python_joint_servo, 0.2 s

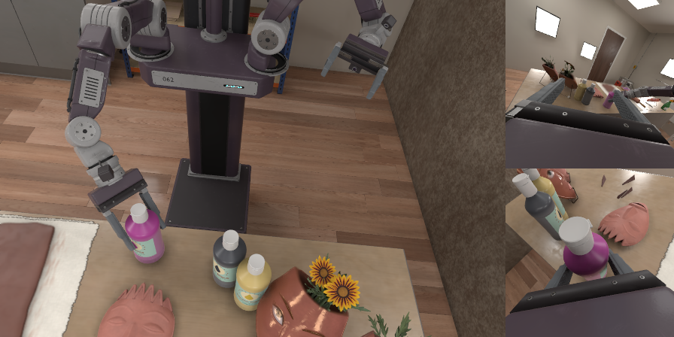R joints 1 61 65 59 39 88, 674 -62 91, 47 52 -71, 74 -67 0, 71. L joints 81 18 126 76 94 43, 350 375 338, 91 -40 -8, -38 -91 14, 110. Torso joints 718. Camera 1074 141 836, -65 3 -76, -6 99 9
right.servo_j([0.025, 1.058, 1.127, 1.032, 0.673, 1.529])
right.gripper.move(0.071)
left.servo_j([1.406, 0.320, 2.203, 1.324, 1.642, 0.744])
left.gripper.move(0.110)
torso.move(0.718)

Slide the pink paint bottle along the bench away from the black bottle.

right.servo_j([0.089, 1.070, 1.098, 1.013, 0.723, 1.508])
right.gripper.move(0.060)
left.servo_j([1.407, 0.321, 2.204, 1.323, 1.643, 0.742])
